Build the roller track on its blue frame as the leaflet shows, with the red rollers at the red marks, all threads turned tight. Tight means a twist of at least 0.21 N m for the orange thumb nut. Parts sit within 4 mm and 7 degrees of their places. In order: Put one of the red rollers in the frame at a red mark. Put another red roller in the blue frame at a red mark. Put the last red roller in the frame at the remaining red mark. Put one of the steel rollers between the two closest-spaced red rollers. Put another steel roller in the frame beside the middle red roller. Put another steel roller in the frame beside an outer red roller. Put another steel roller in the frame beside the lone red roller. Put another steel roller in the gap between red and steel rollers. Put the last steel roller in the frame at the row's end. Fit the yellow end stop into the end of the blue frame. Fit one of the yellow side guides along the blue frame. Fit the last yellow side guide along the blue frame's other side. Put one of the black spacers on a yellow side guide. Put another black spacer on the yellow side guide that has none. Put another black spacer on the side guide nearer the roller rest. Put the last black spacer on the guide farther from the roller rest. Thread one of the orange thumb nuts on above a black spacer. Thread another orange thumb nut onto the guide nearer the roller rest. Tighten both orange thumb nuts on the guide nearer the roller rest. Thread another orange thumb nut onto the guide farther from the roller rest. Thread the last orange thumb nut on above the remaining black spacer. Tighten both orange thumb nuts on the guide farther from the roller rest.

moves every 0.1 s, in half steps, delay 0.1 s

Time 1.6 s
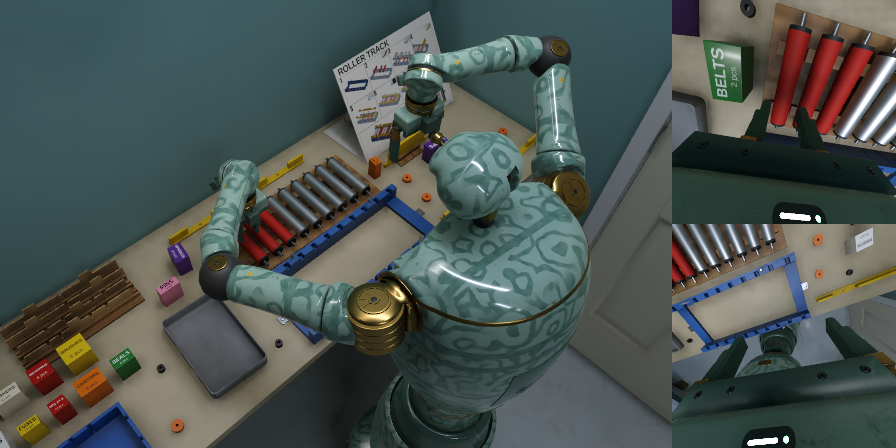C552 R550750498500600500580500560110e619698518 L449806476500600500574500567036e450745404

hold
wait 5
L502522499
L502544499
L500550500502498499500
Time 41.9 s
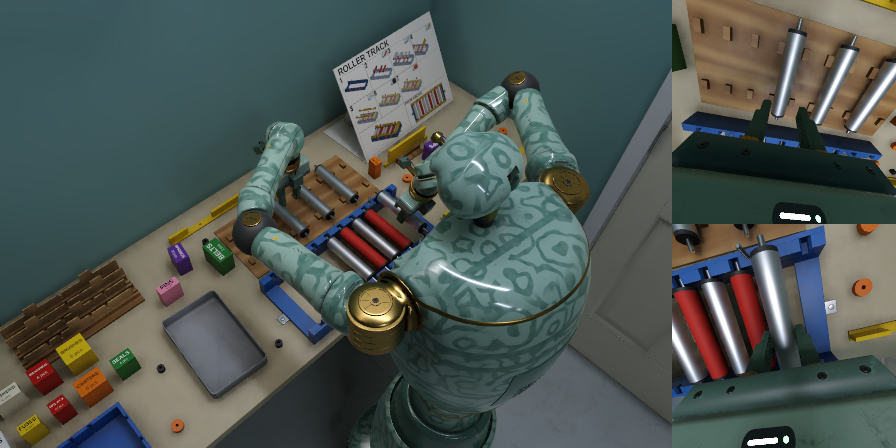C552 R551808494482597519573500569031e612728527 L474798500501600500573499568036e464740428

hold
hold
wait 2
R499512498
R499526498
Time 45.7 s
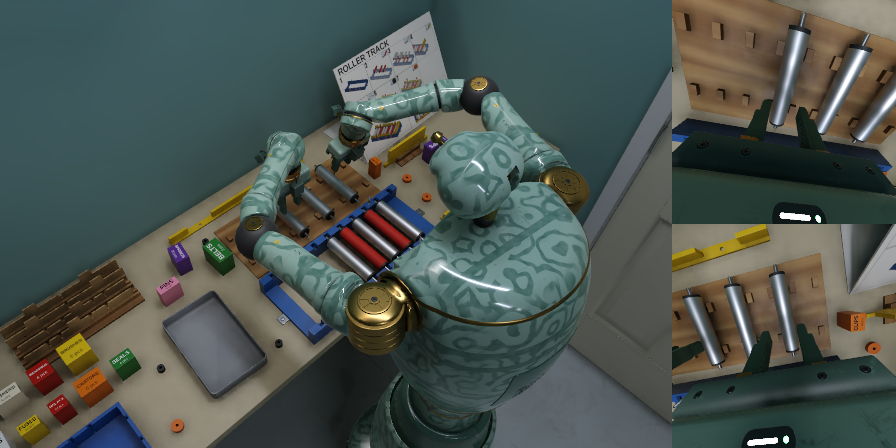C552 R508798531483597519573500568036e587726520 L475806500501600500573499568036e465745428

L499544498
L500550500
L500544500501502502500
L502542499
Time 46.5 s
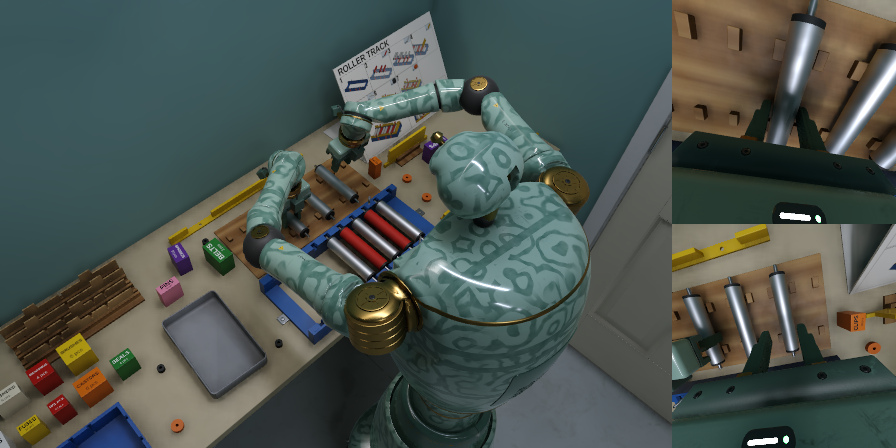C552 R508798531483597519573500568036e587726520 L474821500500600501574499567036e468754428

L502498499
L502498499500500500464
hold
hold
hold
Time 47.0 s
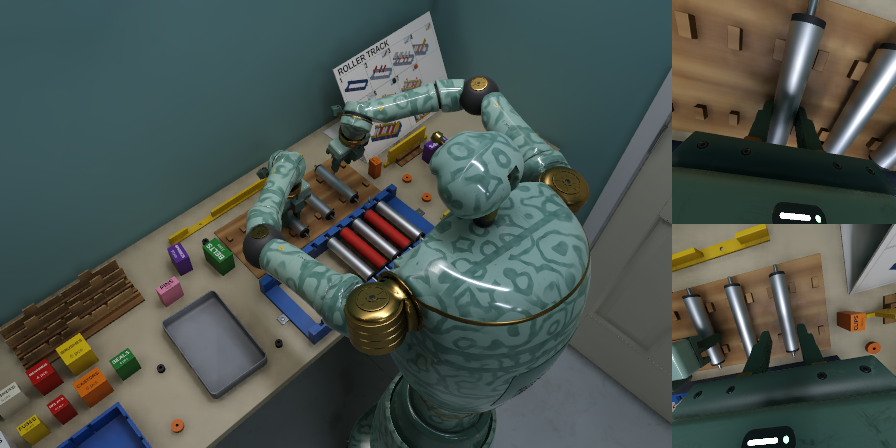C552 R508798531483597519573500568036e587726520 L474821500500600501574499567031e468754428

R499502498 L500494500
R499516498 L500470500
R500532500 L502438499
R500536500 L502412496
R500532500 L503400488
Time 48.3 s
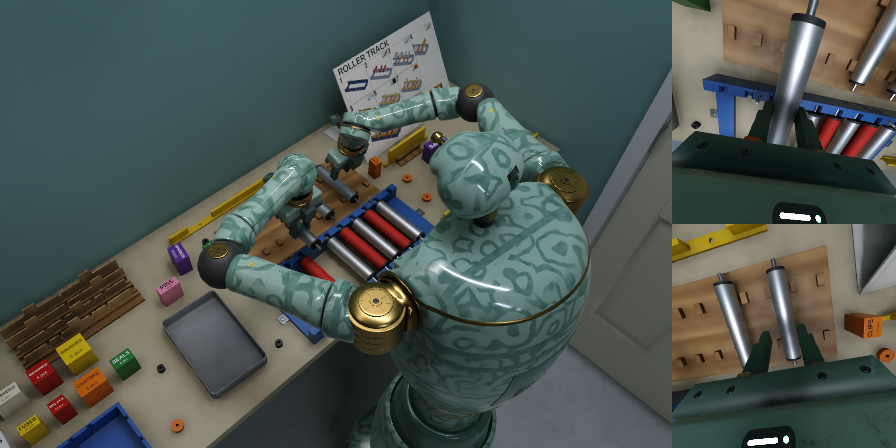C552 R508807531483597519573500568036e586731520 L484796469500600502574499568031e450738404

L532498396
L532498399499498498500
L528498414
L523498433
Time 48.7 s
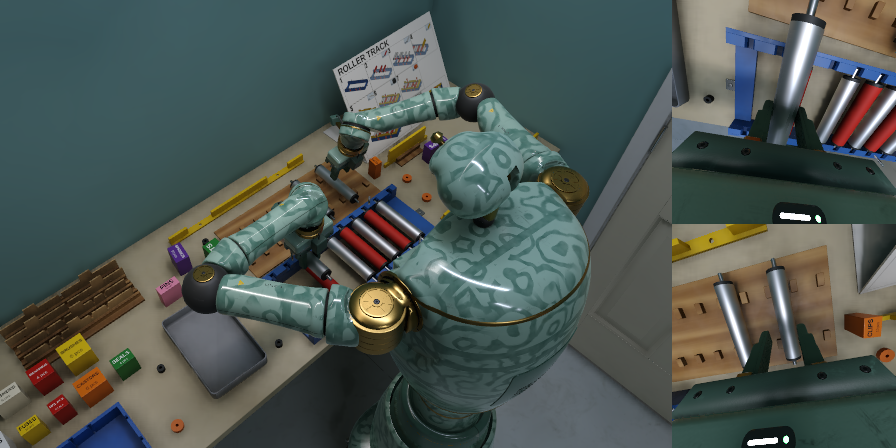C552 R508807531483597519573500568036e586731520 L491796445500600501572499569031e445736387

R500500500500502500500 L513500463
hold
hold
hold
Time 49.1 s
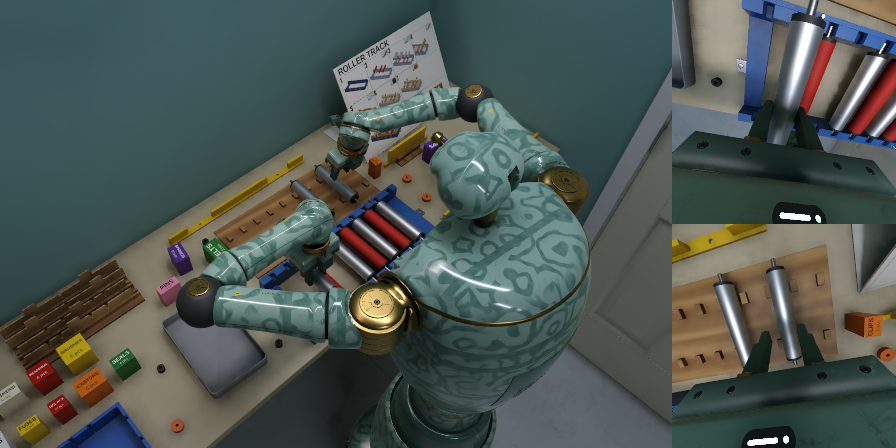C552 R508807531483597519574500567036e586731519 L493796438500600501572499569031e445735384

R502498499
hold
hold
R503522500
R506544501e501534502
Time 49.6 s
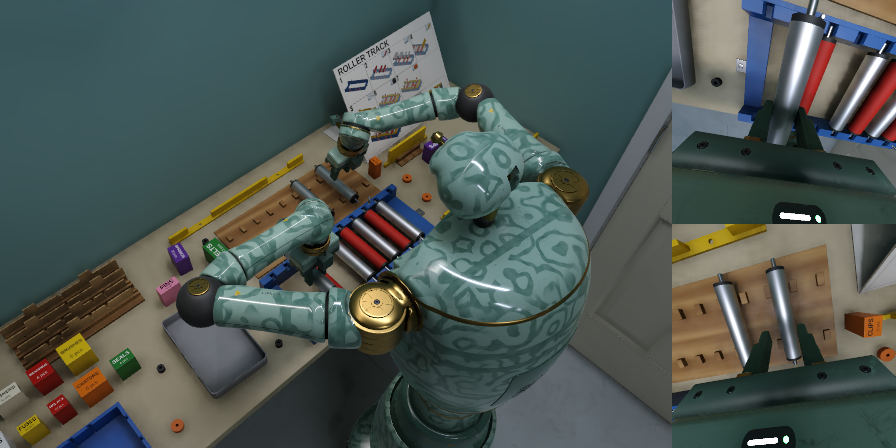C552 R508807531483597519574500567036e586731519 L493796438500600501572499569031e445735384

R504550499
R503546500
R500542500
R502538499
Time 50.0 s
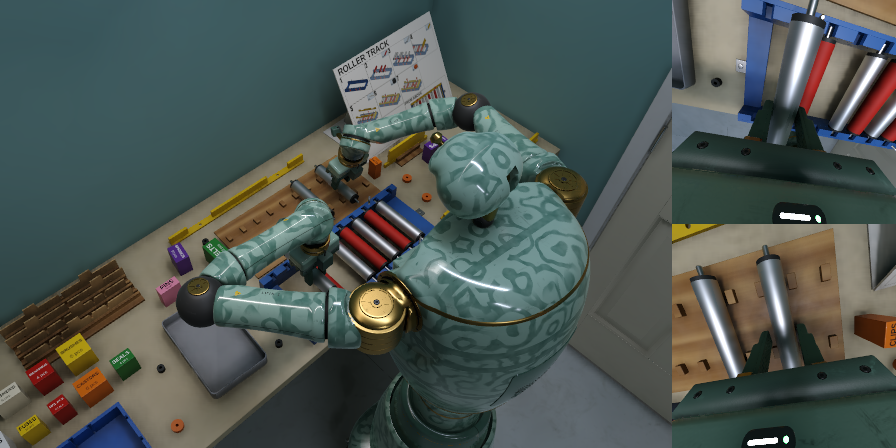C552 R508818531483597519574500567036e585738519 L493796438500600501572499569031e445736384

R500520500
R500506500
hold
hold
R502498499500500500464
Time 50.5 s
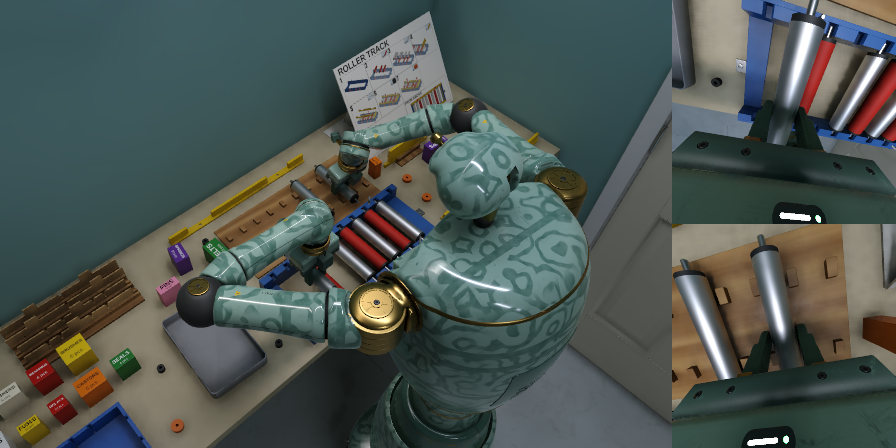C552 R508823531483597519574500568036e584742519 L493796438500600501572499569031e445736384

hold
hold
hold
R500494500 L502502499
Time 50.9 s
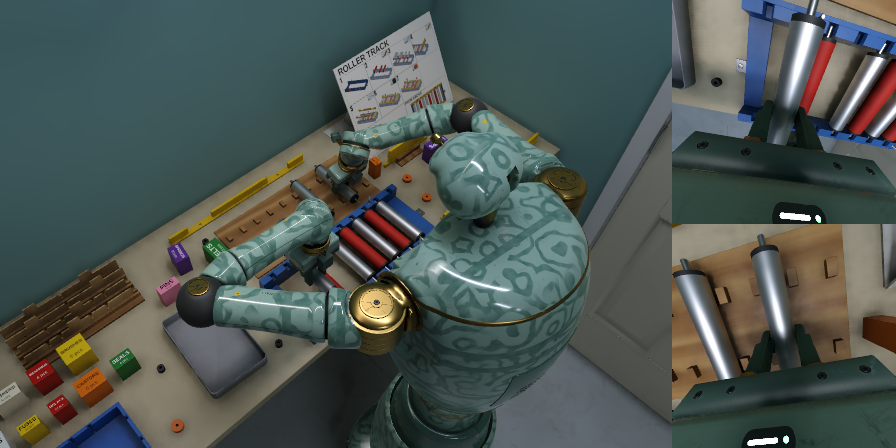C552 R508822531483597519574500568031e585741519 L493796438500600501572499569031e445736384

R500468500 L502522499
R500436500 L502544499
R500412497 L500550497
R502404496 L499542498
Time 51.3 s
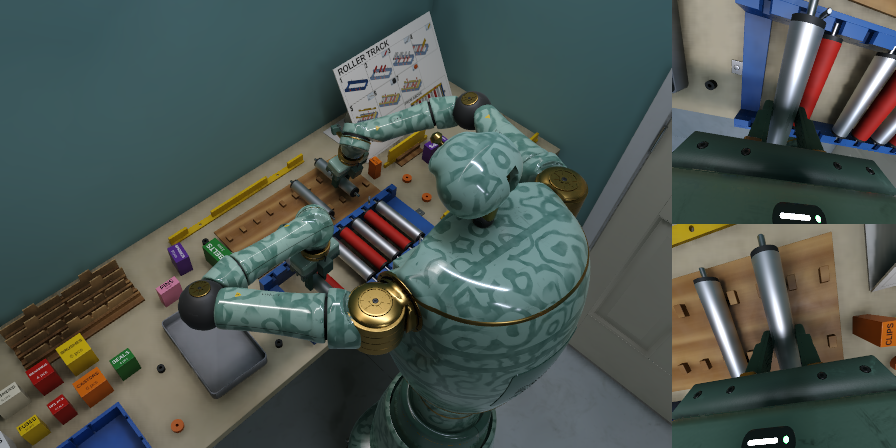C552 R508813531483597519574500567031e585737519 L493803438500600500572499569031e445739385

R502418499 L500522497
R502438499 L502506499
R502466499
hold
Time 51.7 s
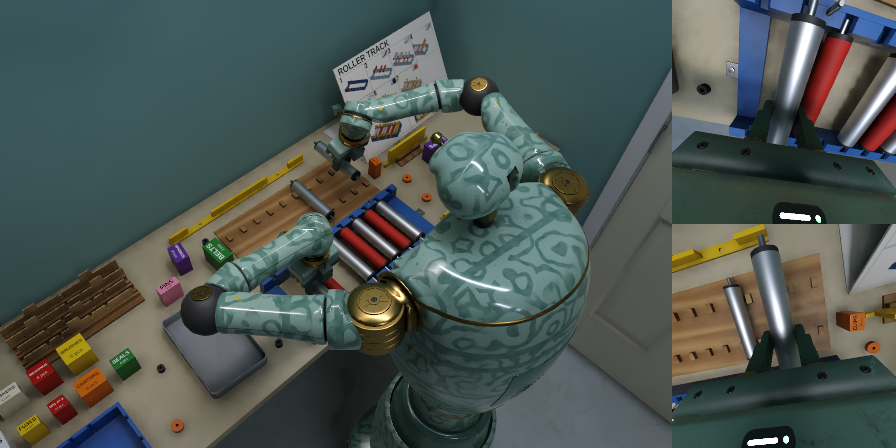C552 R508797531483597519574500567031e588726520 L493808438500600501572499569031e445743384

R500498500
hold
hold
hold
L502514499e503518498
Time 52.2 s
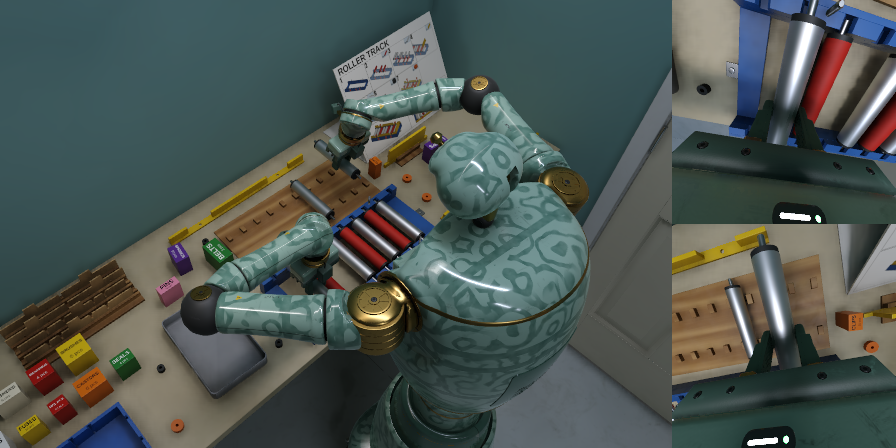C552 R508797531483597519574500567031e588726520 L493808438500600501572499569031e445743384

L500528500
L500528500
L502522499
L500522497
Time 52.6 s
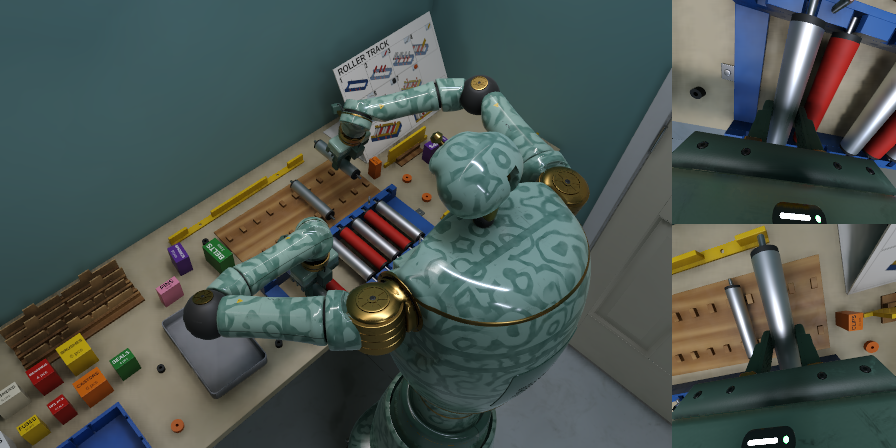C552 R508797531483597519574500567031e588726520 L493813438500600500572499569031e446748384

L500520497
L502510499
hold
hold
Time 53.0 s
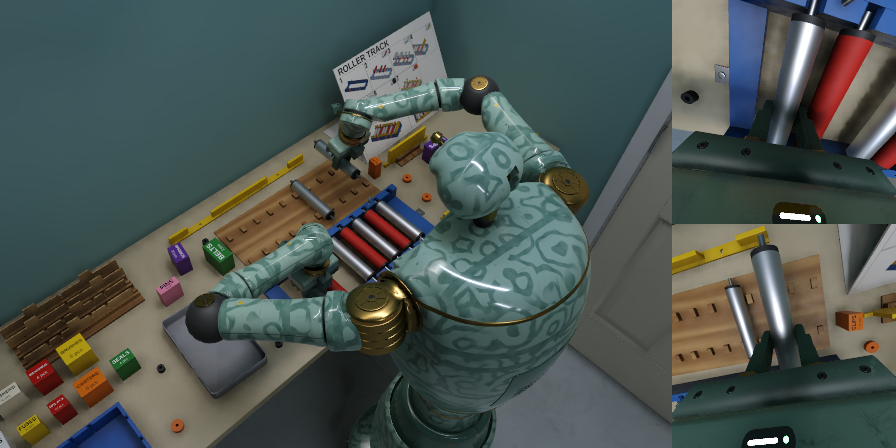C552 R508797531483597519574500567031e588726520 L493817438500600501572499569031e446749384

L500500500500500500510
L500500500500500500505
hold
hold
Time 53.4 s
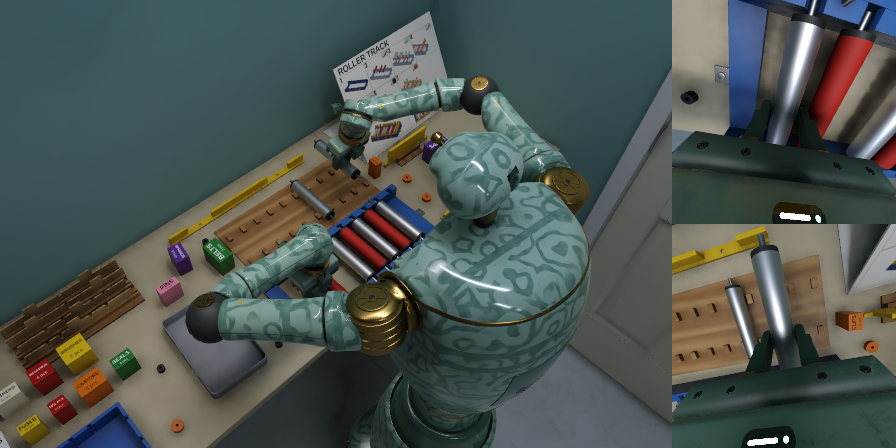C552 R508797531483597519574500567031e588726520 L493817438500600501572499569036e446750384

R502498493 L502494499
R502496466 L502472499
R501496434 L499444498
R503498410500498500500 L489426496
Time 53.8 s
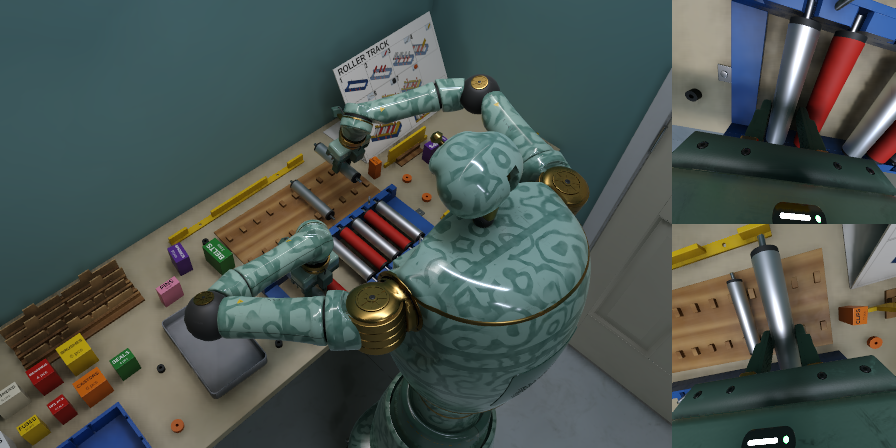C552 R508797524483597519574500567031e587725520 L493811438500600501572499569036e446746384

R504498398 L476418491
R503498393 L450432483
R503498393e472500486 L426454478
R502498392 L414470474
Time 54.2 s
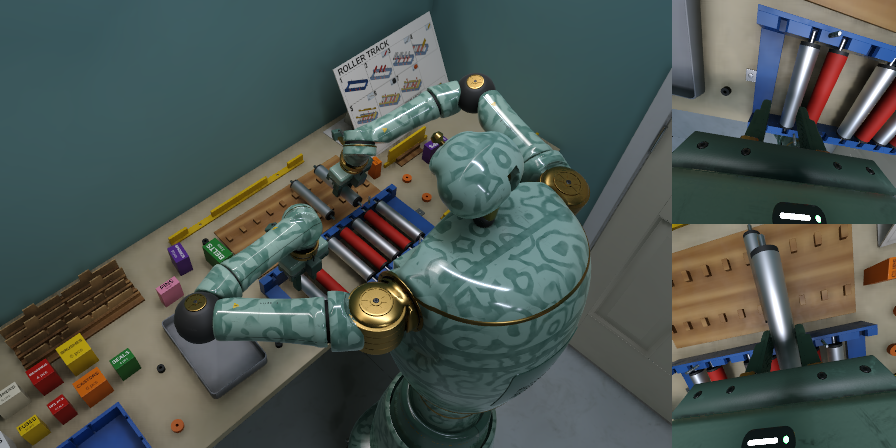C552 R509797504483597519573500568031e584723518 L485797436500600501572499569036e444738377

R503500393500498500500 L416480475
R503498393 L430488480
R503498393 L448492484
R504500395 L473494490
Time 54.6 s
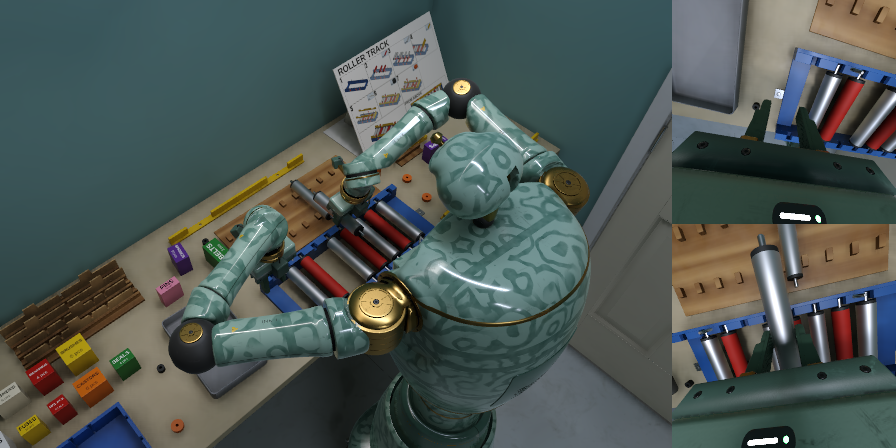C552 R509797480483597519573500568031e575722513 L468793431500600501572499569036e445735363

R504504395
R504522405500498500500 L500500500500500500500
R502540422
R500550453
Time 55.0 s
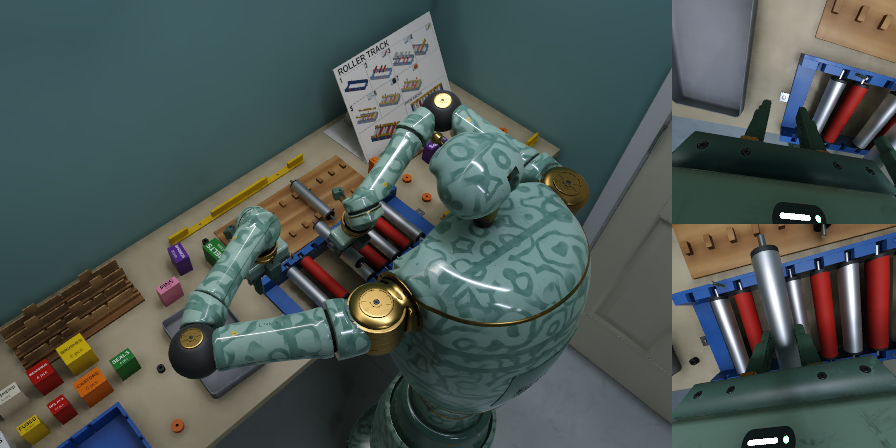C552 R510801458483597519572499569031e563723503 L465793430501600501572499569036e446735360

R501548482e487540490 L503498500
R502526496
hold
hold
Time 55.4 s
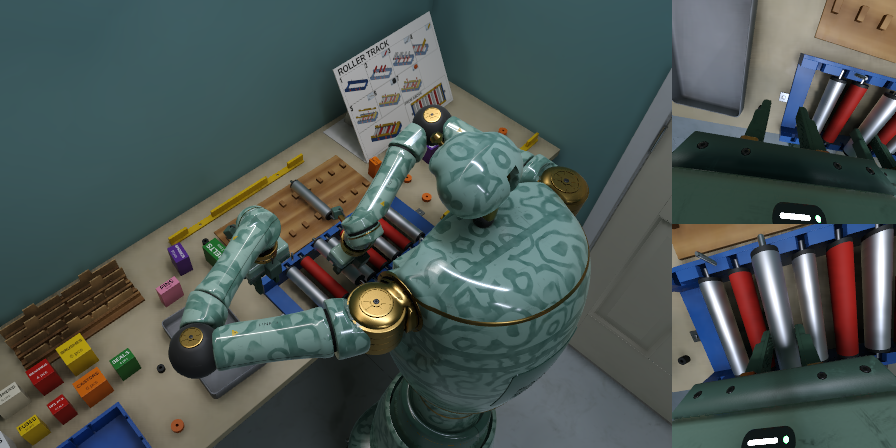C552 R510809454482597518572500569031e559731499 L466793430500600501572499569036e446735360

R500498500
hold
hold
hold
R500514500
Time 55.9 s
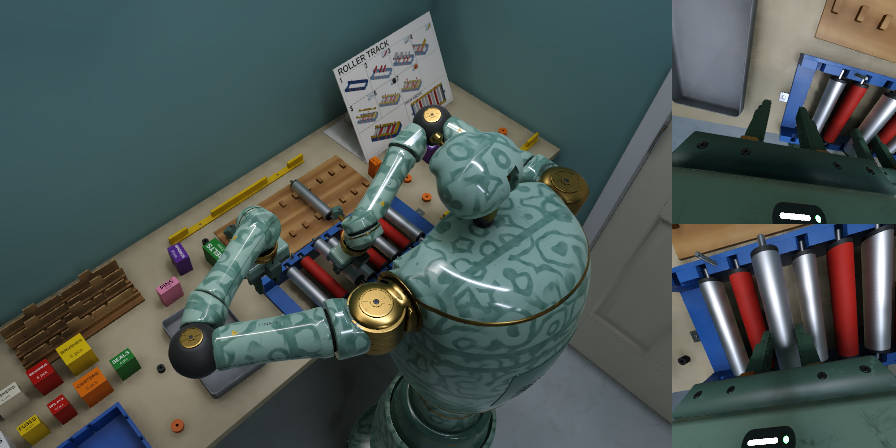C552 R509809454483597518572500569031e559731499 L466793430501600501572499569036e446735360

R501528502
R501528502
R500524500
R499520498
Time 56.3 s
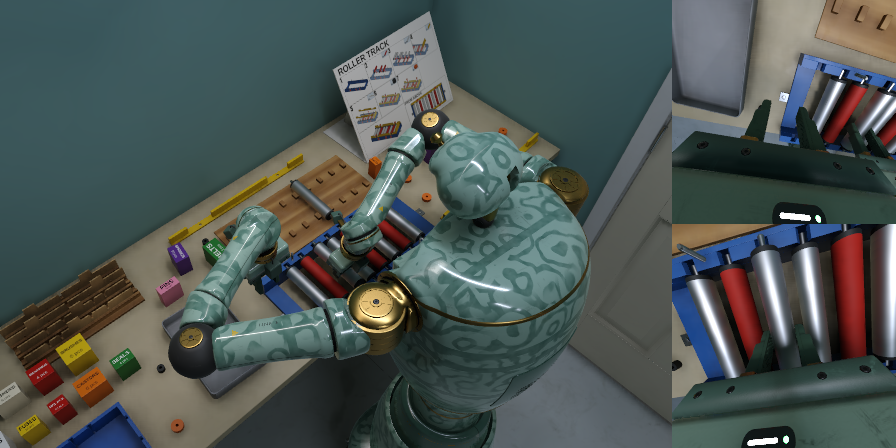C552 R509814454483597518572500569031e559734499 L466793430501600501572499569036e446735360

R502518499
R502512499
hold
hold
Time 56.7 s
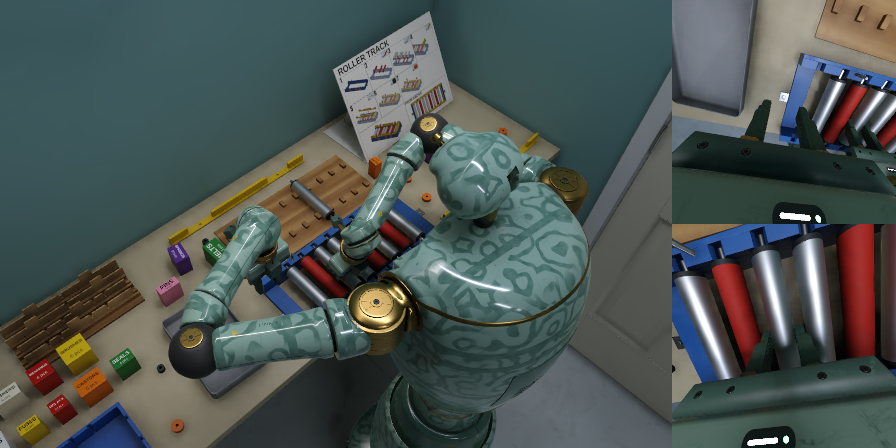C552 R509818454483597519572500569031e558736498 L466793430500600501572499569036e446735360

R500498500
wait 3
R502500499500500500510
R502500499500500500505
R502498499
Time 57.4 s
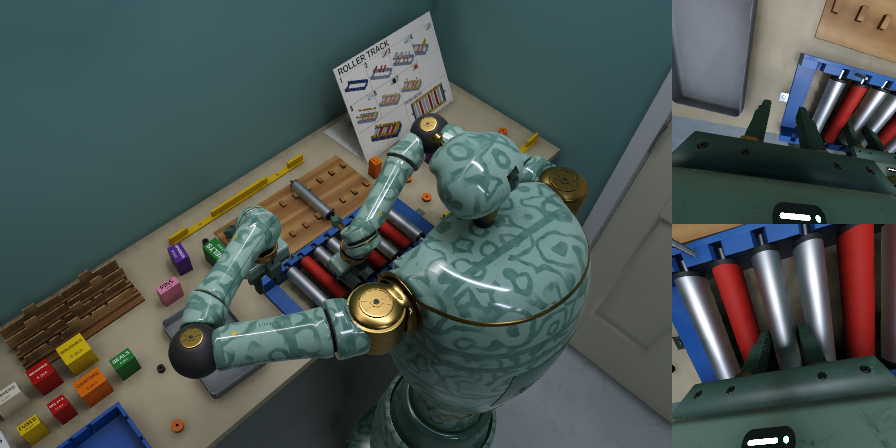C552 R509818454483597518572500569036e558736498 L466793430501600501572499569036e446735360

R500474500
R501444502
R508424514500504500500
R514420529497508500500 L501500502
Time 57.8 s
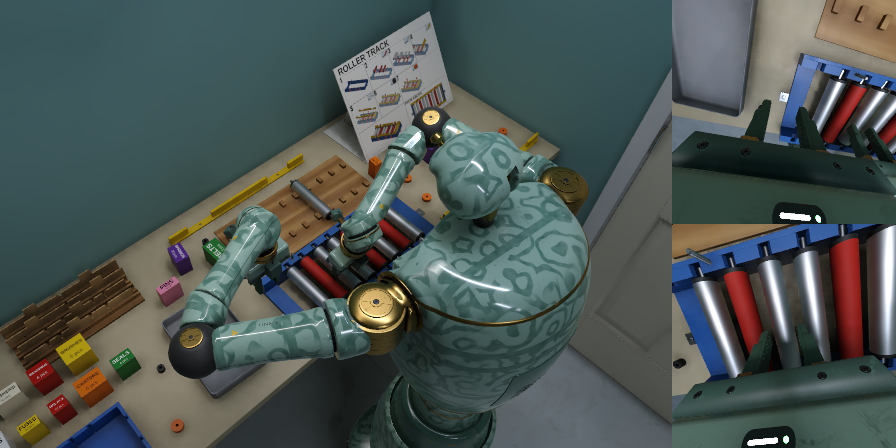C552 R510809455482597519573500569036e559732499 L466793430501600501572499569036e446735360

R521440552496518501500 L509500526
R528468571494530499490 L517502557
R534490587494536499500e562502553 L525504581
R538498591494538499500e567512553 L529506593
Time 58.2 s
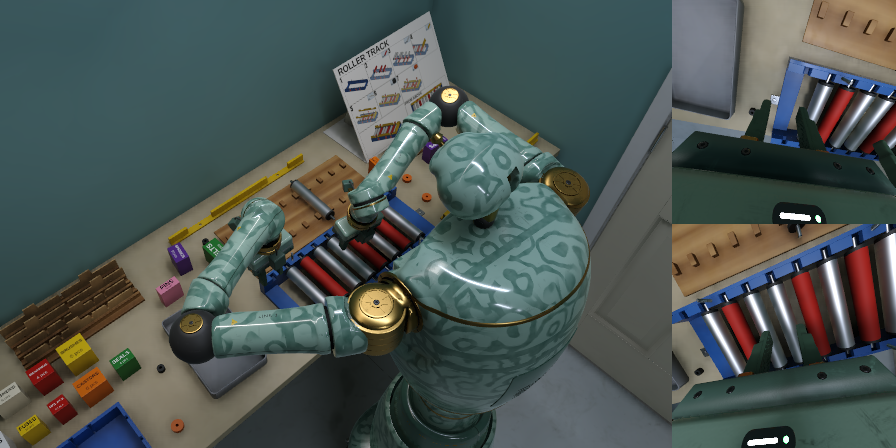C552 R515799467485597518583502556026e568724507 L468793439501600500572499569036e445735367

R539500593493538500500e571508549 L531506599
R538500591493538500500e571502542 L530504600501502502500
R536498593494538499500e573504538 L530504600
R536498593494538499500 L531504599
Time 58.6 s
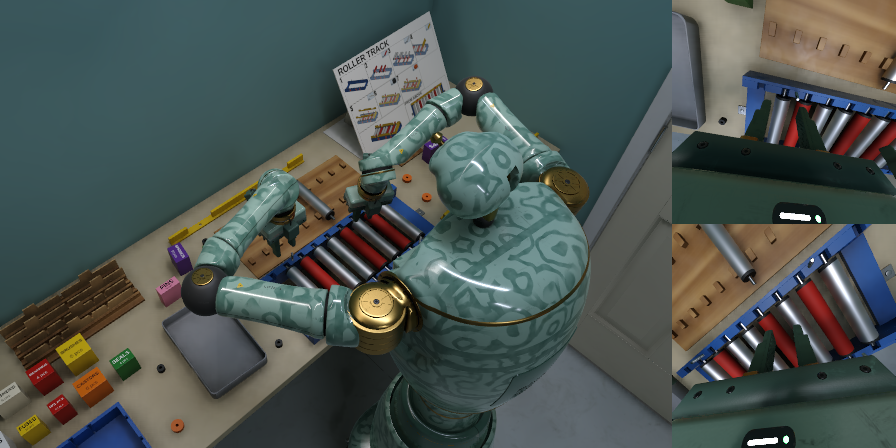C552 R523799488490598516596505529026e583725518 L475794460500600500573500568036e446736391

R538500591494536499500 L531504599
R538500591493536500500 L530504600
R538498591493536500500 L530506600
R536498593494536499500 L531506599
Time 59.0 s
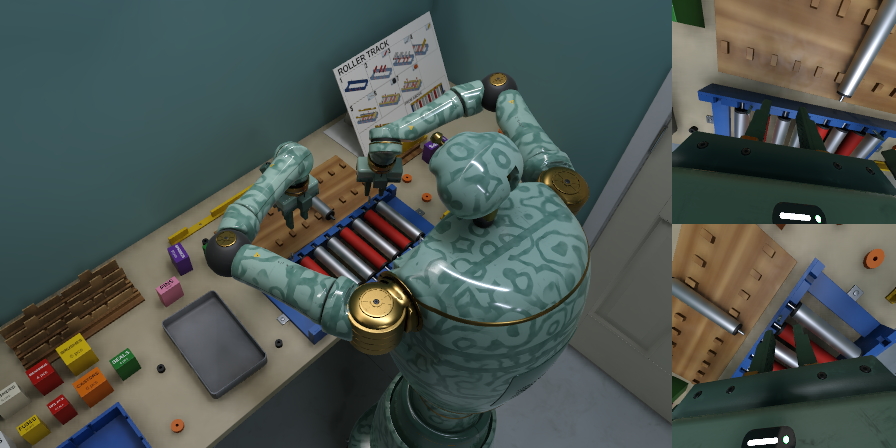C552 R532799511495599512600505497026e602727525 L482796485501600500573500568036e456737418

R535498591494538499500 L531504599503502500500
R537500590494538499500 L530504600
R538500591496536501500 L527512597
R536498593494536502500 L525522591
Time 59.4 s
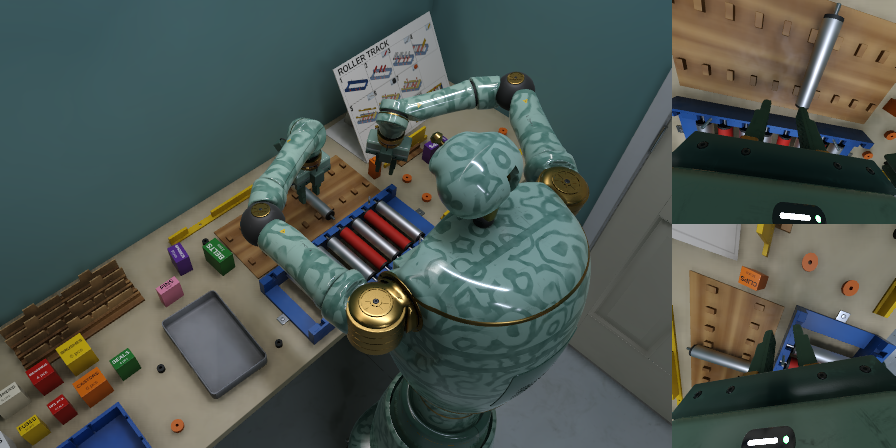C552 R539799529498600509596504472026e610728526 L488797504501600500574499568036e468739432

R535498591493536500500 L518534561
R537498590494536499500 L509542528
R536498588494538499500 L500530507
R533498588494536499500
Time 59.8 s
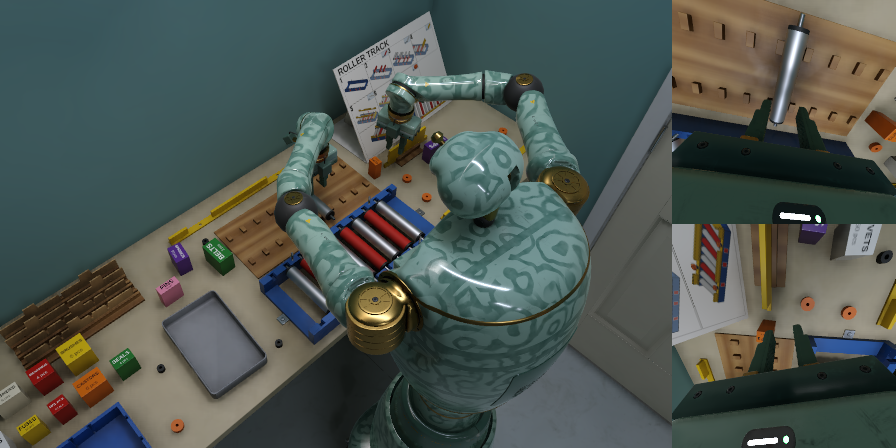C552 R548799550500600503584502446026e615729527 L492805515501600500573499568036e484743443

R530498580496532501500 L499500498501502502500
R527498567497526500500
R517498540498516501500
R505500514500506500500
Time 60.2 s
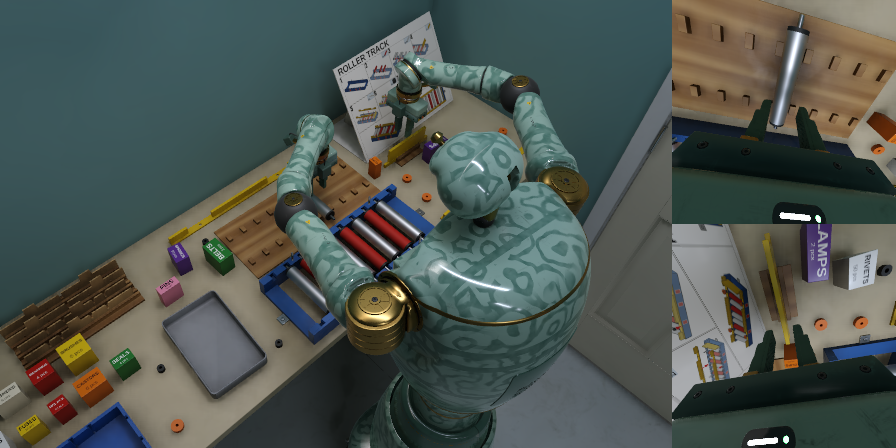C552 R554799566500600499570499429026e614731527 L492806515500600500574499567036e484744443

hold
hold
hold
hold
L500522500
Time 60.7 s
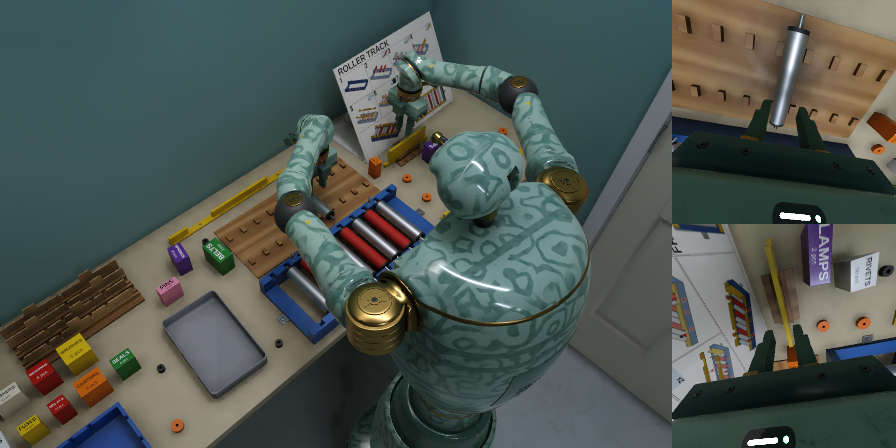C552 R554799567500600499569499428026e613731527 L492806515500600501574499567036e484744443

L499546498
L500550497
L502544499
L499542498
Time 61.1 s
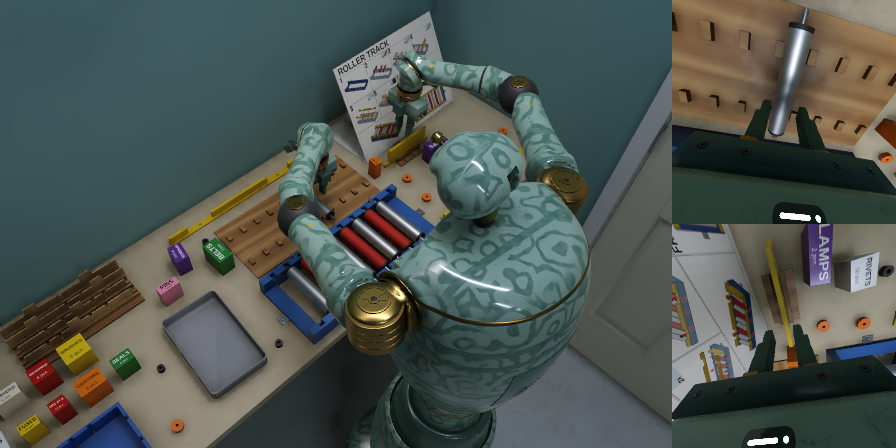C552 R554799567500600499569499428026e613731527 L492814515501600500574499567036e485748443

L499538498
L500520500
L500506500
hold
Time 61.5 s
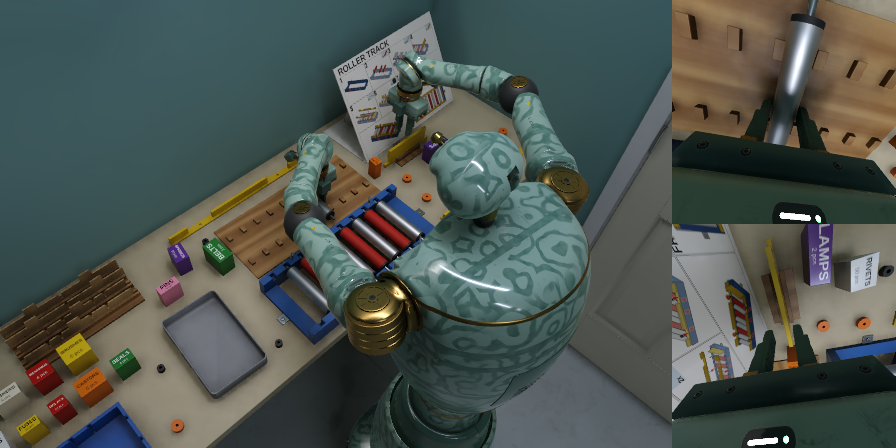C552 R554799567500600499569499428026e613731527 L491821515500600500574499567036e488753444

hold
L502498499500498500464
hold
hold
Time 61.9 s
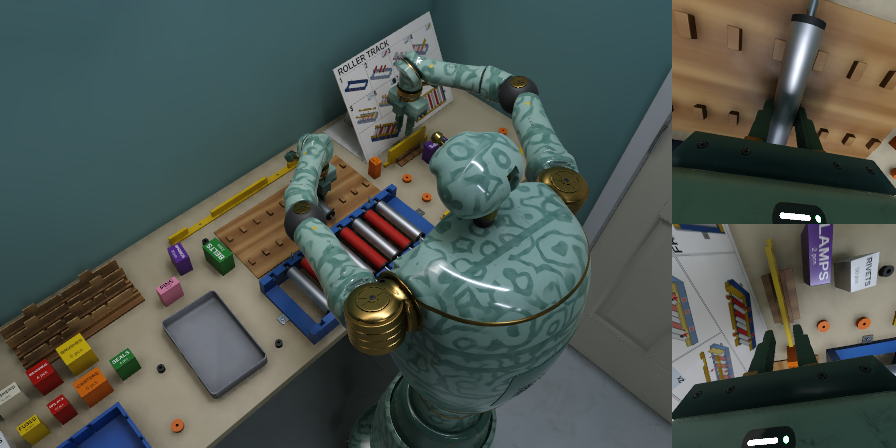C552 R554799567500600499569499428026e613731527 L492821515500600500573499568030e488753444

hold
L499494498
R502508499 L500470500
R503516498 L500440500
R503512498 L499414496
R500504497 L500402487500502500500
